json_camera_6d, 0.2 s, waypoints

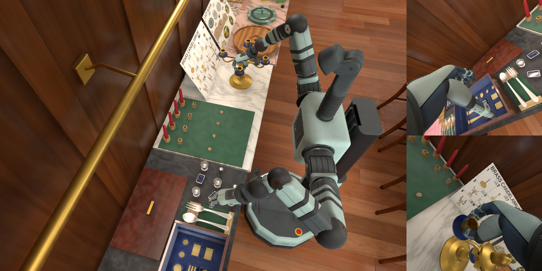R 207 -377 1604, 3 56 83, -97 -19 16, 22, tips 12 21 104, 22 56 105, 6 57 105, -9 36 46. L 82 243 1028, 2 56 83, 99 7 -7, 81, tips 13 10 103, 18 -89 104, 3 -89 105, -11 -90 102. Base. Camera 1344, -2 -56 -83
{"right": {"position": [0.207, -0.377, 1.604], "rotation": [-0.251, 0.804, -0.539, -0.968, -0.194, 0.162], "gripper": 0.022, "thumb": [0.012, 0.021, 0.104], "index": [0.022, 0.056, 0.105], "middle": [0.006, 0.057, 0.105], "ring": [-0.009, 0.036, 0.046]}, "left": {"position": [0.082, 0.243, 1.028], "rotation": [0.099, -0.824, 0.557, 0.995, 0.070, -0.073], "gripper": 0.081, "thumb": [0.013, 0.010, 0.103], "index": [0.018, -0.089, 0.104], "middle": [0.003, -0.089, 0.105], "ring": [-0.011, -0.090, 0.102]}, "base": [0.000, 0.000, 0.000]}

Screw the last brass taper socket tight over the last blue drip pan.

{"right": {"position": [0.208, -0.376, 1.604], "rotation": [-0.663, 0.628, -0.408, -0.748, -0.538, 0.389], "gripper": 0.008, "thumb": [0.016, 0.050, 0.093], "index": [0.018, 0.041, 0.100], "middle": [0.005, 0.041, 0.099], "ring": [-0.009, 0.036, 0.047]}, "left": {"position": [0.082, 0.243, 1.028], "rotation": [0.099, -0.825, 0.556, 0.995, 0.071, -0.073], "gripper": 0.081, "thumb": [0.013, 0.010, 0.103], "index": [0.018, -0.089, 0.104], "middle": [0.003, -0.089, 0.105], "ring": [-0.011, -0.090, 0.102]}, "base": [0.000, 0.000, 0.000]}
